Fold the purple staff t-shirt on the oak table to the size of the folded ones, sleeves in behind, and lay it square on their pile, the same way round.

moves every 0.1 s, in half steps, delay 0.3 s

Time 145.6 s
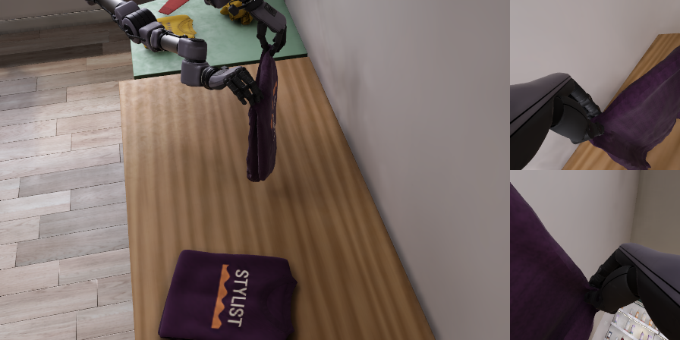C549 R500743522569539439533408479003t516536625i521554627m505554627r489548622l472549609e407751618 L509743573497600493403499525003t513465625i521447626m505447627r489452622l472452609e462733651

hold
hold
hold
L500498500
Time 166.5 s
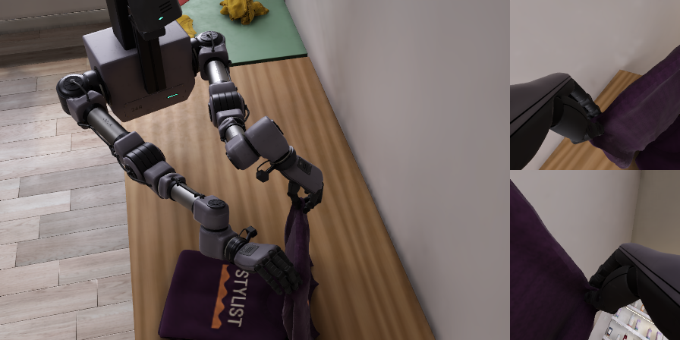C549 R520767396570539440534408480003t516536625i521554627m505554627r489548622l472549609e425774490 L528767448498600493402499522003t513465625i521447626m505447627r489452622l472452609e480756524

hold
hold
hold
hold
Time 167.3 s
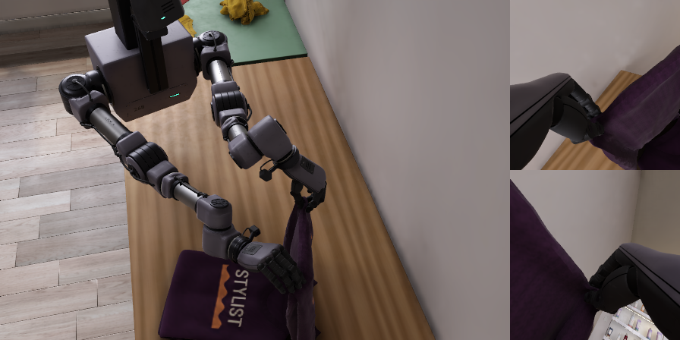C549 R522767396570539440534408480003t517536625i521554627m505554627r489548622l472549609e426774490 L530766448498600493402499522003t513465625i521447626m505447627r489452622l472452609e481756525

hold
hold
hold
hold
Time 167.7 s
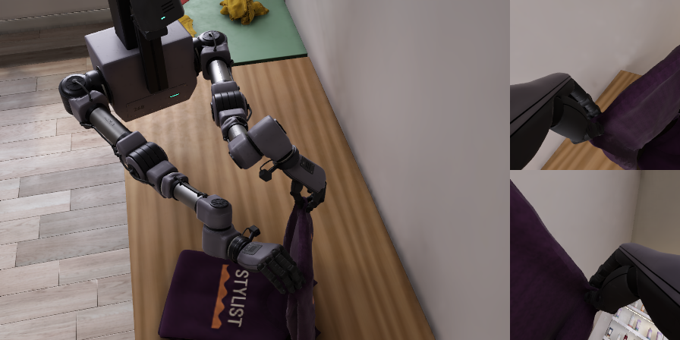C549 R522767396570539440534408480003t517536625i521554627m505554627r489548622l472549609e426773490 L530766448498600493402499522003t513465625i521447626m505447627r489452622l472452609e480756525

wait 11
R496502498 L496502500500500502500
R489504495 L492504499498500504500
R485508495500498502500 L486508497497500508500
R481510496502498502500 L484510498495500511500
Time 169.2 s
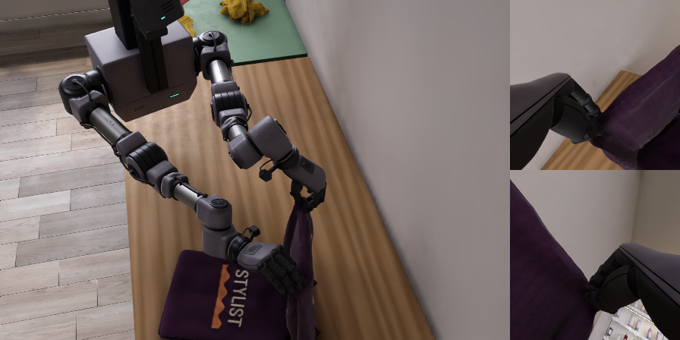C549 R521767396570539440534408480003t517536625i521554627m505554627r489548622l472549609e426774491 L529766448497600493402499522003t513465625i521447626m505447627r489452622l472452609e480756524

R479510494502498502500 L481512496495500511500
R477514494502498504500 L480514496495500513500
R473516493502496504500 L477516494495500515500
R473520493502496504500 L475520494498500516500
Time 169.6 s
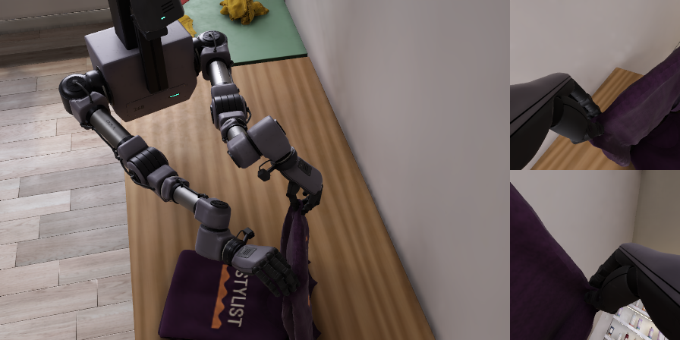C549 R518769395571541442536409479003t517536625i521554627m505554627r489548622l472549609e425781491 L526769447490599489403493522003t513465625i521447626m505447627r489452622l472452609e480759524

R471522493502496504500 L473522495500500516500
R471524495502496504500 L474524497502500516500
R471526495504496504500 L476528496504500518500
R473528495505496506500 L475530494504500518500
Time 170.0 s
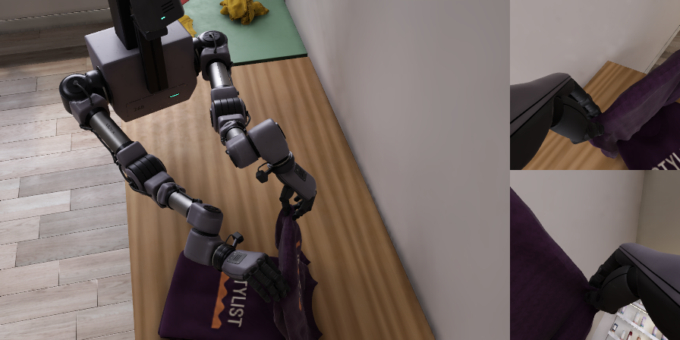C549 R512773394571544445539411478003t517536625i521554627m505554627r489548622l472549609e423788490 L520773446479597487404482522003t513465625i521448626m505447627r489452622l472452609e479762524

R473530495503494506500 L476532496504500518500
R473534495503494506500 L476534496504500518500
R476532496504494504500 L478534496504500516500
R478532498504496504500 L480534498503500514500
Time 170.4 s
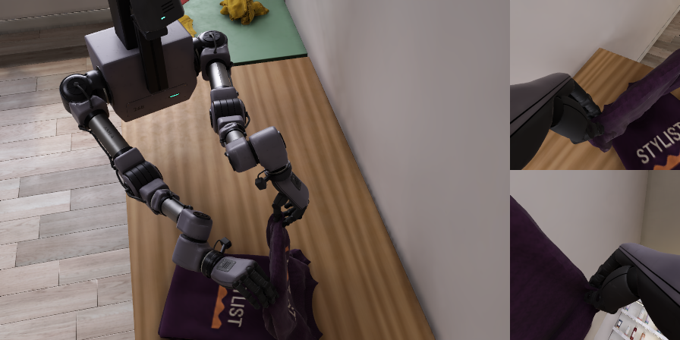C549 R505780393571549449544413477003t517536625i521554627m505554627r489548622l472549609e419794489 L513780445465593491408468521003t513465625i521448626m505448627r489452622l472452609e479763524

R480530498505496506500 L482532500503500512500
R482530498505496506500 L484530500503500510500
R484526498502496504500 L486528499503502508500
R486526499502496504500 L488526499503502508500
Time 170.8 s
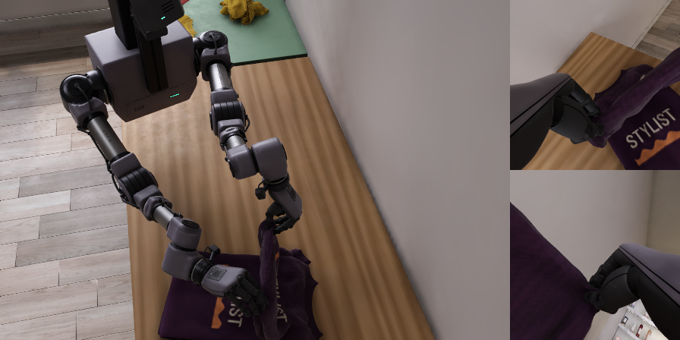C549 R501787393571553453547415476003t517536625i521554627m505554627r489548622l472549609e415798489 L509787445457590493411459521003t513465625i521448626m505448627r489452622l472452609e479765523

R490522499502496504500 L490522501503500506500
R492518499502496504500 L492518501502500504500
R492514499 L492516499500500504500
R494512499502498502500 L494512501
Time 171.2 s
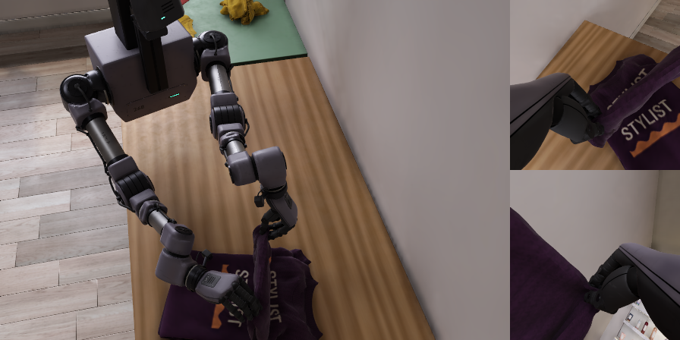C549 R498793393570556456551417476003t517536625i521554627m505554627r489548622l472549609e413801488 L506792445452588495413454520003t513465625i521448626m505448627r489452622l472452609e479768523

R498508500
L500502500
hold
hold
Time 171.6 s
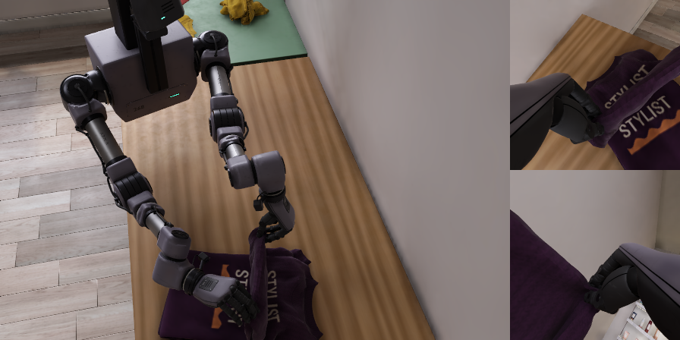C549 R496795393570557458552418475003t517536625i521554627m505554627r489548622l472549609e412801487 L504795445451587495414453520003t513465625i521448626m505448627r489452622l472452609e478771523

hold
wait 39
B495494500
B485482500
B476471499
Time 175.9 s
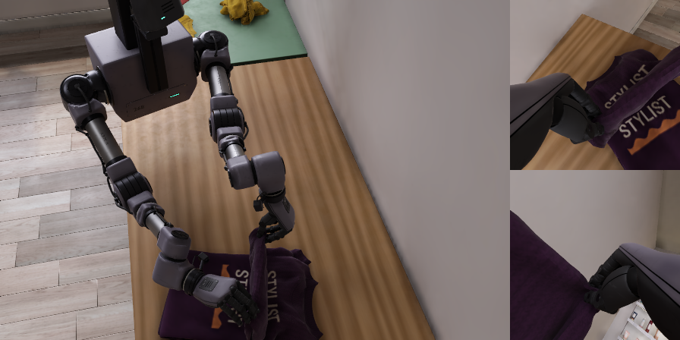C549 R496795393570557458552418475003t517536625i521554627m505554627r489548622l472549609e412801487 L505795445451587495414453520003t513465625i521448626m505448627r489452622l472452609e478771523

B471464499
B472466499
B479475500
B491489500
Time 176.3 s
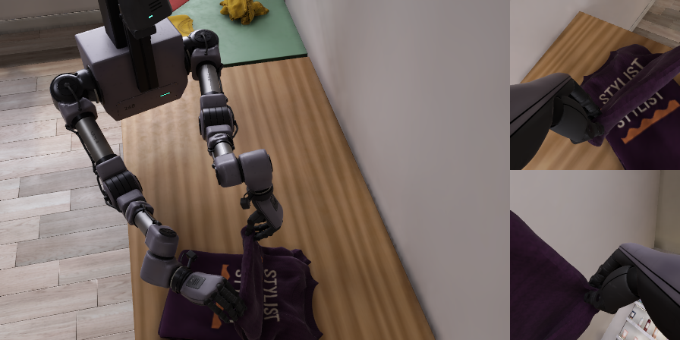C549 R482795395570558458552418475003t517536625i521554627m505554627r489548622l472549609e398801490 L490795447451587495414453520003t513465625i521448626m505448627r489452622l472452609e465771526

hold
hold
hold
hold
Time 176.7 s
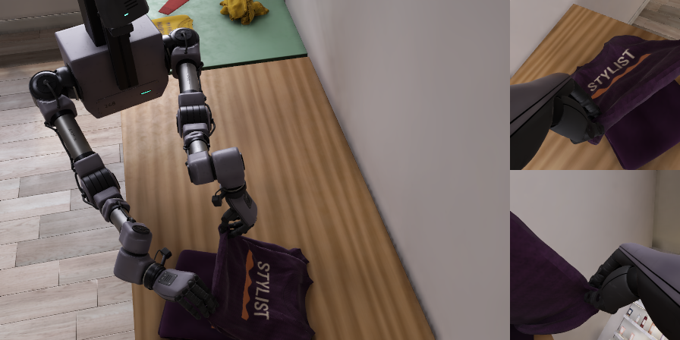C549 R473795397570558458552418475003t517536625i521554627m505554627r489548622l472549609e389801491 L482795449451587495414453520003t513465625i521448626m505448627r489452622l472452609e456771527

hold
hold
L502498500
hold
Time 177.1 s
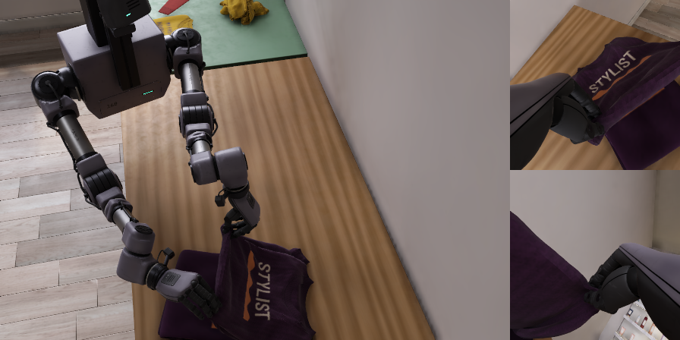C549 R474795396570558458552418475003t517536625i521554627m505554627r489548622l472549609e389801491 L482795448451587495414453520003t513465625i521448626m505448627r489452622l472452609e456771527

R498500500
R500500500
hold
hold
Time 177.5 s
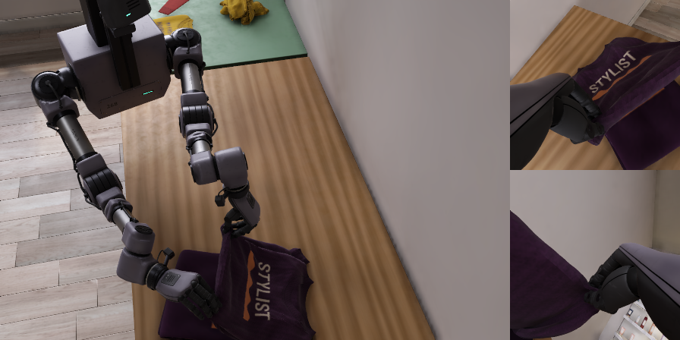C549 R474795396570557458552418475003t517536625i521554627m505554627r489548622l472549609e389801491 L482795448451587495414453520003t513465625i521448626m505448627r489452622l472452609e456771527

hold
B494502492
B483504480
B476506471
B480504476
hold
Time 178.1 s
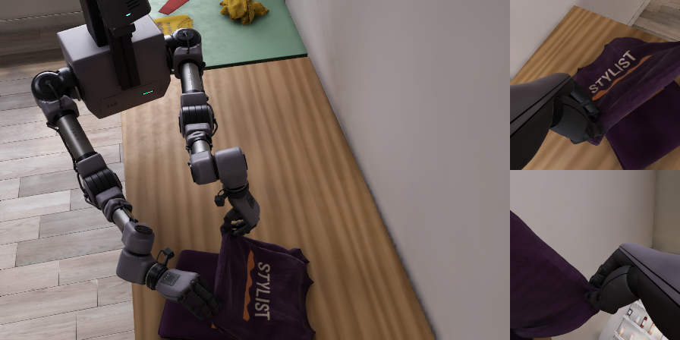C549 R471794396570557457551418475003t517536625i521554627m505554627r489548622l472549609e386801494 L480794448451587496414453522003t513465625i521448626m505448627r489452622l472452609e454771528

hold
hold
hold
hold
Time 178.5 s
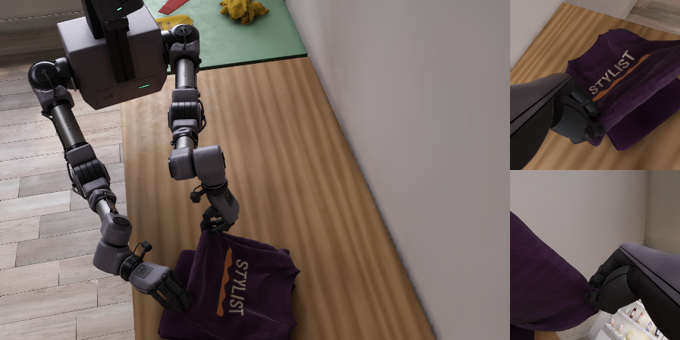C549 R457796400567558453550418471003t517536625i521554627m505554627r489548622l472549609e380801500 L469795451451587499416453526003t513465625i521448626m505448627r489452622l472452609e449771531

hold
hold
hold
hold
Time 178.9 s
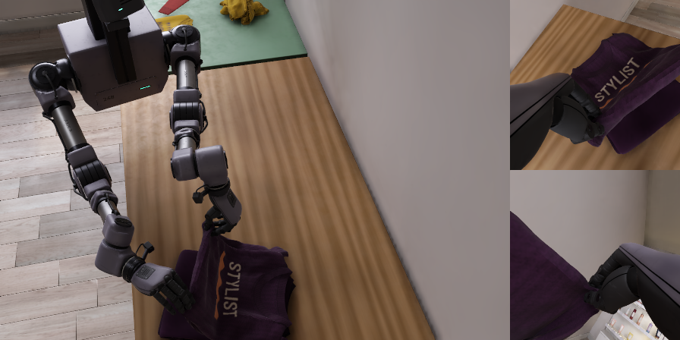C549 R458795399567558454550418472003t517536625i521554627m505554627r489548622l472549609e380801499 L470795451451587499416453526003t513465625i521448626m505448627r489452622l472452609e449771530

hold
hold
hold
hold
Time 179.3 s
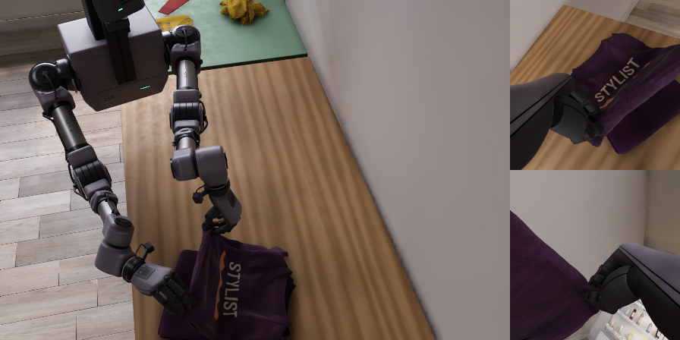C549 R458795399567558453550418472003t517536625i521554627m505554627r489548622l472549609e380801499 L470795450451587499416453526003t513465625i521448626m505448627r489452622l472452609e449771530

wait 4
R502500500 L502500500
R502500502 B500498501
R504500502 L504500502 B500497501
R504500502 L504500502 B500496501
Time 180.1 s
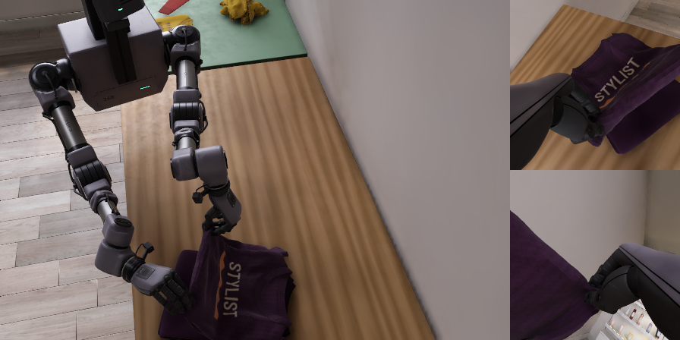C549 R458795399567558453550418472003t517536625i521554627m505554627r489548622l472549609e380801499 L470795450451587499416453526003t513465625i521448626m505448627r489452622l472452609e449771530

R504498502 L506500503 B500495501
R506500503 L508498503 B500494501
R506500503500502500500 L508500503500502500500 B499493502
R508500503 L508500503 B499492502
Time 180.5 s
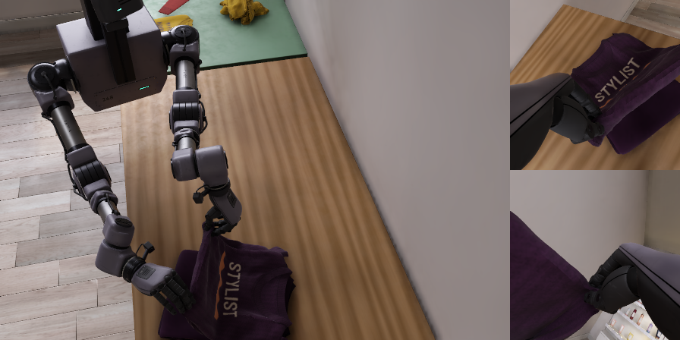C549 R458795399567557454550418472003t517536625i521554627m505554627r489548622l472549609e380801499 L470795450451587498416453526003t513465625i521448626m505448627r489452622l472452609e449771530

R511500505 L513500505 B500491502
R511500505 L513500505 B500490502
R512498503 L515500505 B499490503
R513500505500502500500 L515500507500502500500 B499489503
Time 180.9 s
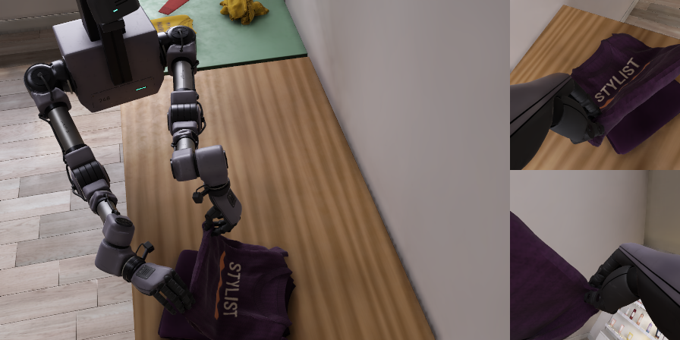C549 R458795399567558454550418471003t517536625i521554627m505554627r489548622l472549609e378801498 L470795450451587498416453526003t513465625i521448626m505448627r489452622l472452609e447771529

R515500509 L517500508 B500488503
R515500507500502500500 L517500506 B500487503
R515498505 L519500504500502500500 B499487503
R515500507 L519500506 B499486504
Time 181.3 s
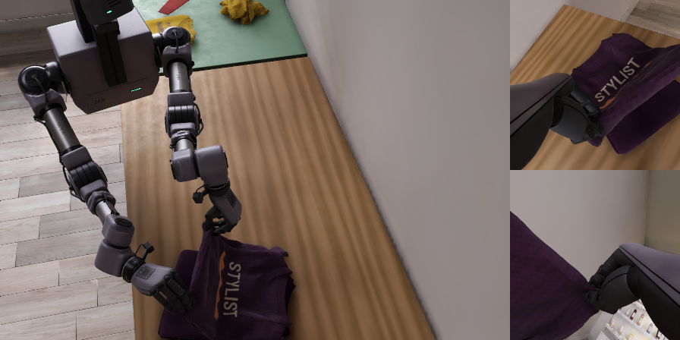C549 R458795399567558454550418471003t517536625i521554627m505554627r489548622l472549609e377801498 L470795451451587498416453526003t513465625i521448626m505448627r489452622l472452609e445772528

R517502508500502500500 L519500508 B499485504
R517500508 L519500506500502500500 B499485504
R517498508500502500500 L521498506 B499485504
R519500508 L521498508 B500484504
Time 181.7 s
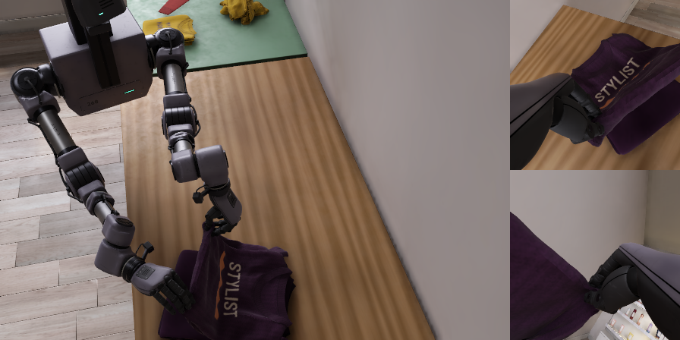C549 R458795399568558454550418472003t517536625i521554627m505554627r489548622l472549609e375800497 L470795450451587498416453526003t513465625i521448626m505448627r489452622l472452609e443773527

R521500508500502500500 L521500510500502500500 B500484504
R519498508 L521500508 B499483504
R519498508498502500500 L523500508 B499483504
R519502508 L523500508500502500500 B499483504
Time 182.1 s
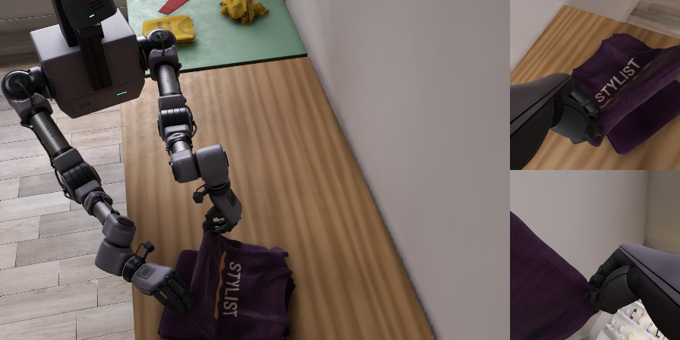C549 R458795399568558454550418471003t517536625i521554627m505554627r489548622l472549609e372799495 L470795450451587498416453526003t513465625i521448626m505448627r489452622l472452609e440773525

R521500508500502500500 L525500508 B499483505
R519498508 L523498508500502500500 B499483505
R519500510500502500500 L523500510 B499483504
R519502508 L521500508500502500500 B499483504
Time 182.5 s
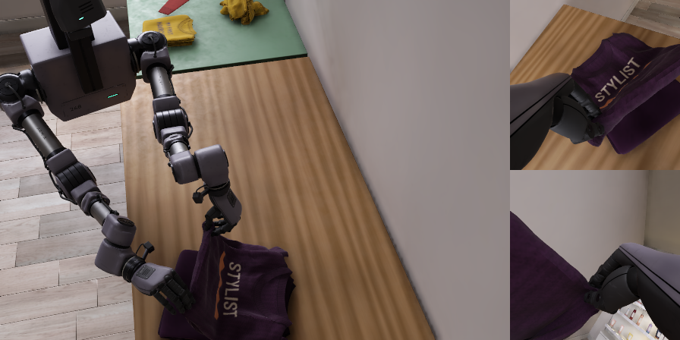C549 R458795399567557453550418472003t517536625i521554627m505554627r489548622l472549609e369798494 L470795450451587498416453526003t513465625i521448626m505448627r489452622l472452609e437772524

R519500510500502500500 L521500508 B499483504
R519498510 L523500508500502500500 B499483504
R519500508500502500500 L523500508 B500484504
R519500508500502500500 L521498508 B500484504
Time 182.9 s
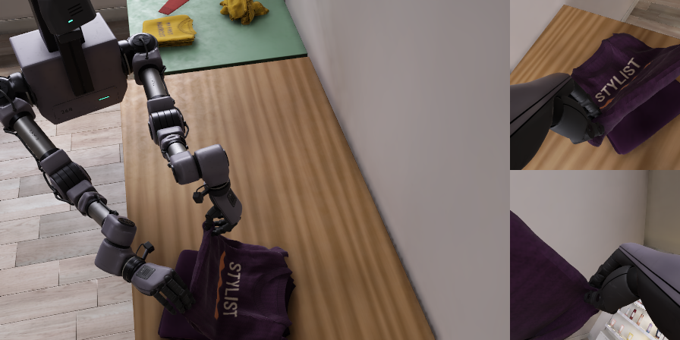C549 R458795399568557454550418472003t517536625i521554627m505554627r489548622l472549609e366796492 L470795450451587498416453526003t513465625i521448626m505448627r489452622l472452609e434772523

R519500506500502500500 L521498508500502500500 B499484504
R517498508500502500500 L521500508 B499485504
R515500509 L519502506 B499486504
R517502508500502500500 L519500506500502500500 B499486504
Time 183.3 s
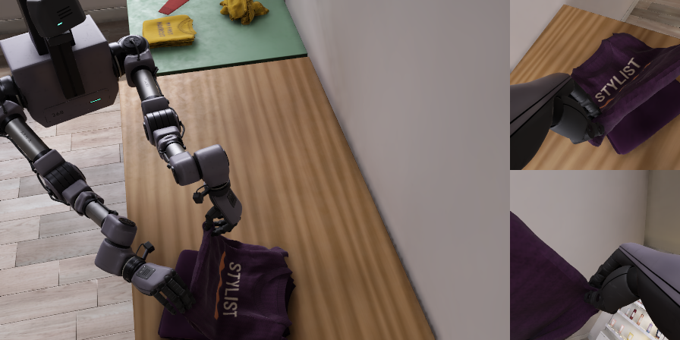C549 R459795399567557454550418472003t517536625i521554627m505554627r489548622l472549609e363794490 L470795450451587498416453526003t513465625i521448626m505448627r489452622l472452609e431770522

R517500506 L519498506 B499486503
R515500507 L517498506 B500487503
R513498505 L515500507 B500488503
R515500505500502500500 L517500506 B499489503
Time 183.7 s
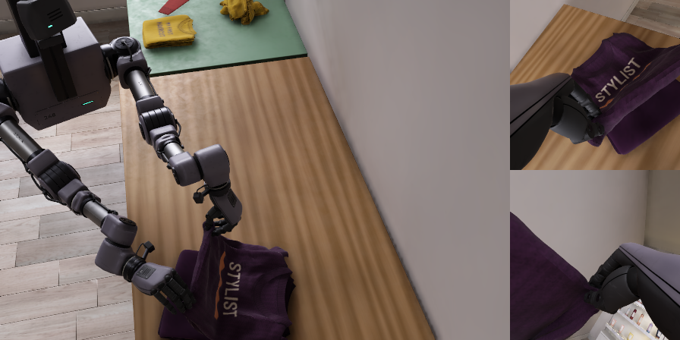C549 R459795399567557453550418472003t517536625i521554627m505554627r489548622l472549609e361791489 L470795450451587499416453526003t513465625i521448626m505448627r489452622l472452609e429768521

R513500505 L515500507500502500500 B499489503
R509500505 L511500505 B500490502
R511500505 L512500503 B500491502
R510498503 L512498503 B500492502
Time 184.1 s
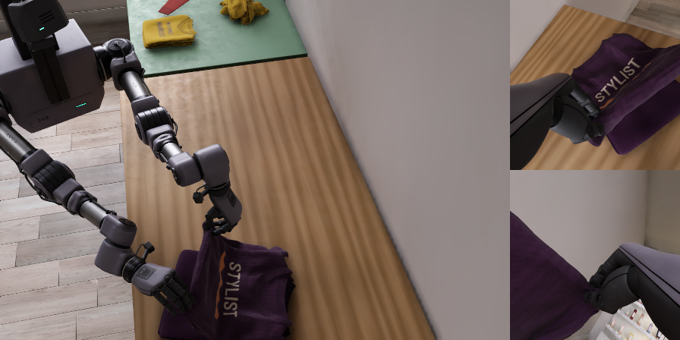C549 R459795399567557453550418472003t517536625i521554627m505554627r489548622l472549609e359787487 L470795450451587498416453526003t513465625i521448626m505448627r489452622l472452609e427767520

R509498505500502500500 L511498505 B499493502
R507502505 L509500505 B499494502
R506500503 L506500503500502500500 B500495501
L506500501 B500496501
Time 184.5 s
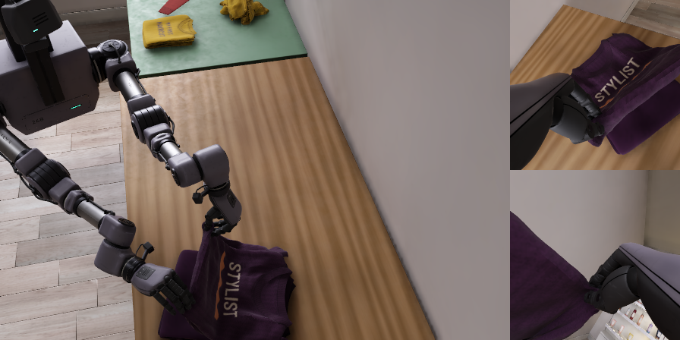C549 R458795399568557454550418472003t517536625i521554627m505554627r489548622l472549609e357785485 L470795450451587498416453526003t513465625i521448626m505448627r489452622l472452609e425765519

R504496498 B500497501
R502502502 L502500502
hold
hold
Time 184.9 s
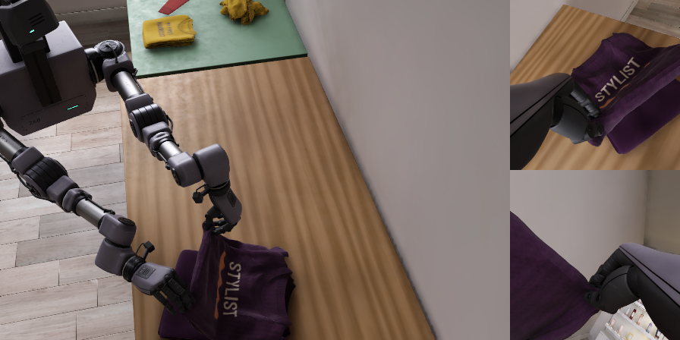C549 R458795399567557453550418472003t517536625i521554627m505554627r489548622l472549609e356782484 L470795450451587499416453526003t513465625i521448626m505448627r489452622l472452609e424764519

hold
hold
hold
hold
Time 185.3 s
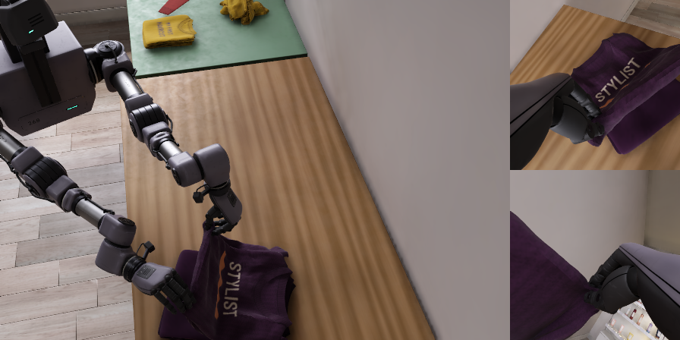C549 R459795399567557454550418472003t517536625i521554627m505554627r489548622l472549609e356782484 L470795451451587499416453526003t513465625i521448626m505448627r489452622l472452609e424764519

hold
R498504500 L498504500
R496510498500498502500 L494510501502500498500
R492514499500498504500 L492514501502498496500
R490516499500496504500 L490516499501498494500
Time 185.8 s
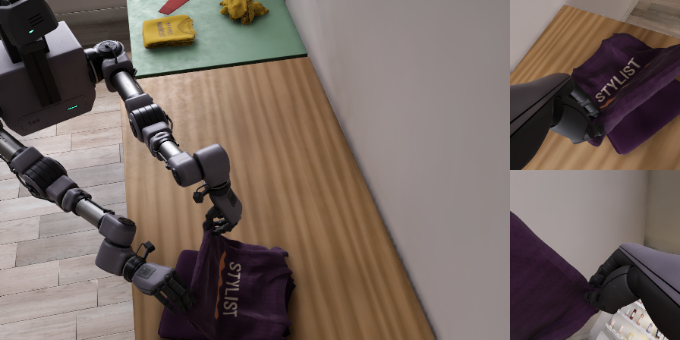C549 R459795399567557453550418472003t517536625i521554627m505554627r489548622l472549609e356783485 L470795450451587498416453526003t513465625i521448626m505448627r489452622l472452609e424765519

R490520501502494504500 L488522501501498494500
R488522499504494504500 L486524501501498492500
R486526499505492506500 L482528502501498492500
R484530498505492506500 L480528502503498490500
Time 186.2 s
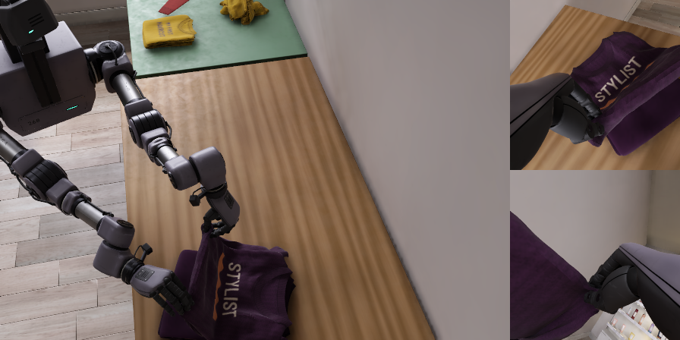C549 R457799399567559455553420472003t517536625i521554627m505554627r489548622l472549609e355787484 L469798450454589499414456525003t513465625i521448626m505448627r489452622l472452609e422773518

R484532498505492506500 L480532502503498488500
R484532500505492508500 L480534502503498488500
R482534502505490508500 L480534502503496488500
R482536502505490508500 L478534502503496488500
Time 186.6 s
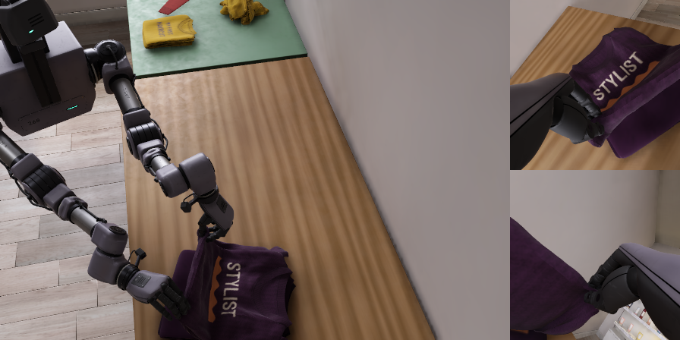C549 R454805399567563461557423473003t517536625i521554627m505554627r489548622l472549609e352790483 L465804451461592499410462523003t513465625i521448626m505448627r489452622l472452609e417785518

R482536500505490508500 L476538502505496487500
R482534502505490508500 L478536502505496487500
R482532502505490508500 L480534504505496487500
R482534504507490507500 L478536504505496485500
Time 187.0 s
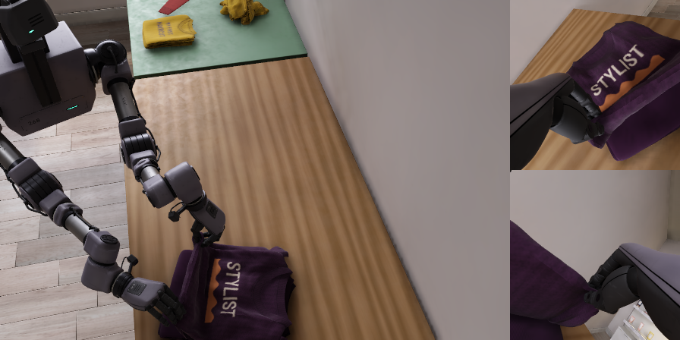C549 R450812400566568468563427474003t517536625i521554627m505553627r489548622l472549609e350793481 L461812451470595500406471520003t513465625i521448626m505447627r489452622l472452609e410794518

R484532504505490508500 L478534504503496488500
R484532504505492508500 L480532504503496488500
R488528503505492508500 L484528506505496489500
R488526503505492508500 L486526505505496489500
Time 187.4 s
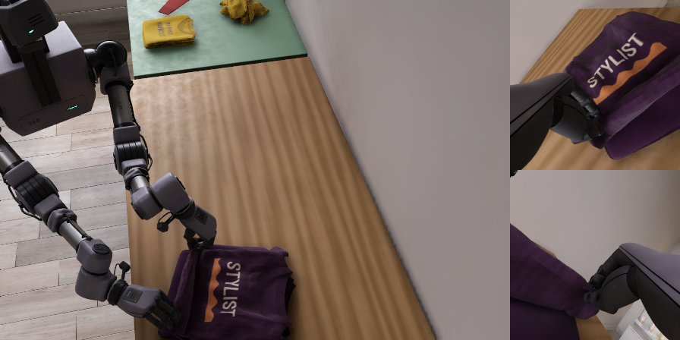C549 R446820401564573476569432476003t517536625i521553627m505553626r489548622l472549609e347793478 L457820452480598502403480516003t512465625i521448626m505447627r489452622l472452609e403802519

R490518501503494506500 L486522503503498492500
R490518503502494504500 L488518503501498492500
R492514505502496504500e497480490 L492516505501498494500
R494512505e501472488 L494512503502498496500
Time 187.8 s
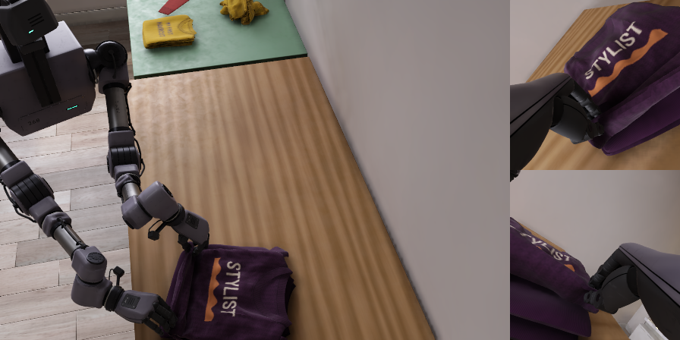C549 R443826402561577482574436479003t517536625i521553626m505553626r489548622l472549609e346789475 L453826453488599504402487513003t512465625i521448626m505447627r489452622l472452609e397807520

R496504502500498502500e501476490 L496508502
Re501490494
hold
hold
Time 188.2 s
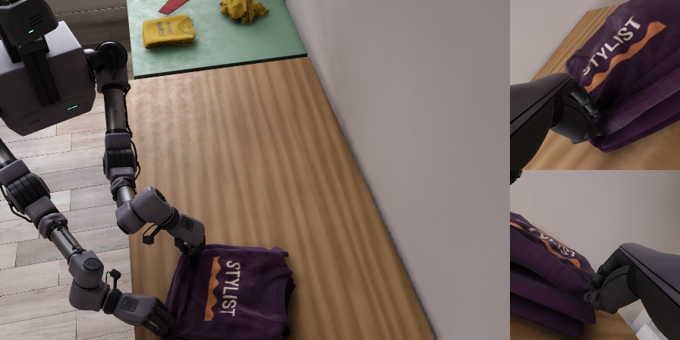C549 R442829402560578484576438480003t517536625i521553626m505553626r489548622l472549609e345784473 L452829454492600505401491511003t512465625i521448626m505447627r489452622l472452609e395809521

hold
hold
hold
hold
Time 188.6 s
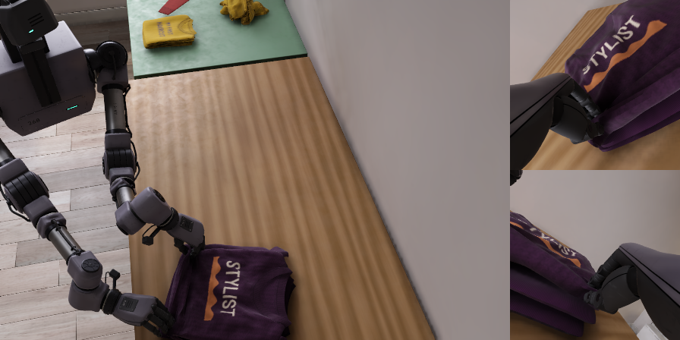C549 R442829402560578484576438480003t517536625i521553626m505553626r489548622l472549609e345784473 L452829454492600505401491511003t512465625i521448626m505447627r489452622l472452609e395809520

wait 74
Rt500519493i499487495m500494497r500502500l499502500 Lt504479492i499509496m500507495r500498500l499497501
Rt499507497i500499499m500503498r499510501l499507501 Lt503492497i500498499m500497498r499489501l498492501
Rt498495499i501505498m500511499r499515501l497515501 Lt503505499i501487501m500491498r499486501l497484501
Rt498492500i501513500m500511499r499515500l497515500 Lt502509500i501488500m500490498r499485499l497488500
Rt499490500i502517500m500511500r499510499 Lt502510500i501488499m500489499
Rt500494500i501510499m500505500l499506499 Li501494499m500494500l499494499
Rt500498500i500502499m500501500 Lt500502500i500498500r500498500
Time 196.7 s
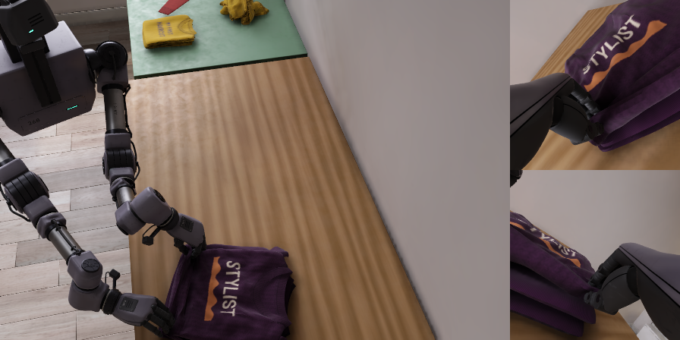C549 R442829402560578484576438480010t516534624i521556626m505560625r488559623l470559610e345784473 L452829454492600505401491511010t515466624i522440626m505441625r488441623l469441610e395809521

hold
Rt500501500i500498500e501536508 L498498500500500502500t499499500l500499500
R496496500500500498500 L494496501500500504500t500499500
R488496505i500499500 L490494501501500506500
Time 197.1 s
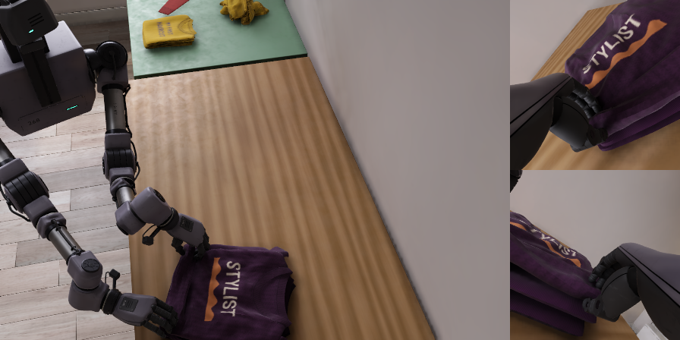C549 R442829402560579484576438480026t515526624i522568625m505567625r488566622l468567609e345784473 L452829454492600505401491511026t515474624i522433625m505433625r488434622l468433609e395809521

R482492506500500498500 L488494501501500508500
R482490504 L486494501501500510500
R484488502500500498500 L484492502501500510500
R482486504 L480492502501500512500
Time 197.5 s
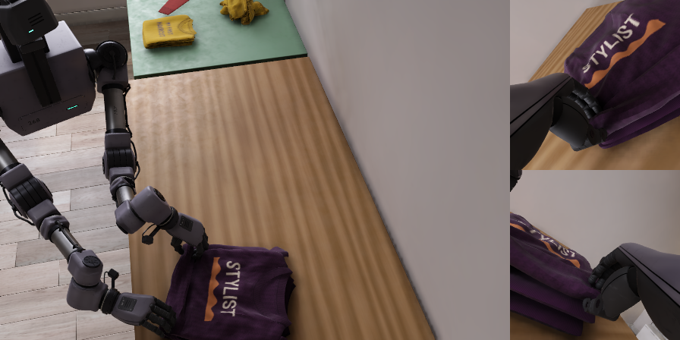C549 R440828403561578484575437480024t515527624i522566625m505566625r488566622l468567609e344799478 L450828454488599505401488511025t515473624i522433625m505433625r488434622l468433609e395808520

R480486504 L476494504499500514500
R478484504500502500500 L476494504498500516500
R480480504500504500500 L478492504498498516500
R482476504 L486486503497500514500
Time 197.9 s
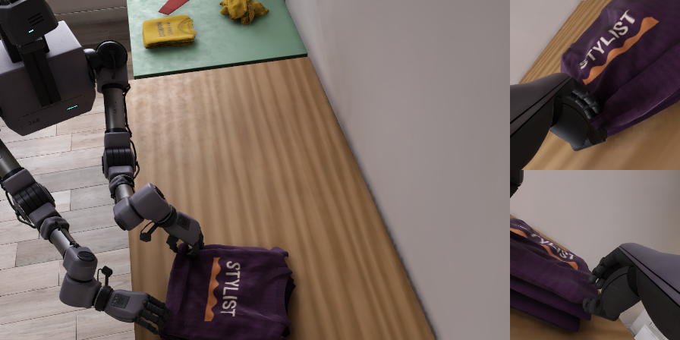C549 R436825404561577484575437480024t515527624i522566625m505566625r488566622l468567609e342806480 L446826455480598506403479511025t515473624i522433625m505433625r488434622l468433609e395807519

R486472503500504500500 L496480500499504510500
R488466503500504500500 L500472498499508508500m500501500
R490462505500506500500 L502464496499512508500
R492460505500506500500 L502458496501512506500
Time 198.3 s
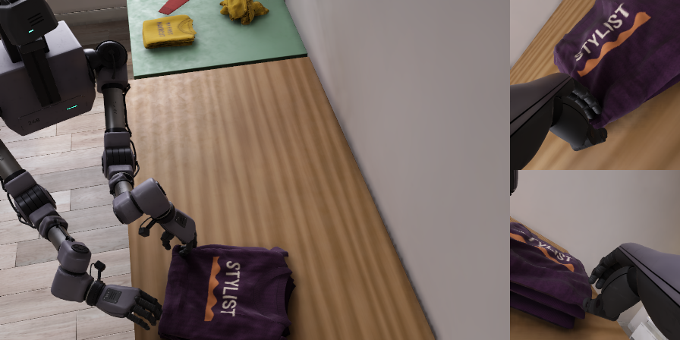C549 R432820404561577483574437479024t515527624i522566625m505566625r488566622l468567609e341811483 L441824456469595504406469512025t515473624i522433625m505433625r488434622l468433609e396805519

R496460502500508500500 L501454494500512504500
R500464500500508500500 L505456491498510500500
R500466500498508500500 L511458491496508498500
R500470502498508500500 L517460490496508498500
